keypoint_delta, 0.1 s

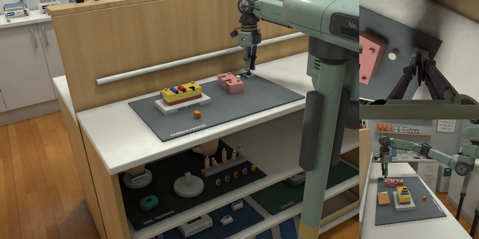R 249 467 1357, 0 100 0, 69 0 72, 9. Base. Camera 525, -4 45 89, 100 8 0

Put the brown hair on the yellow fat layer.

R500489500503500503497500497 B500500500
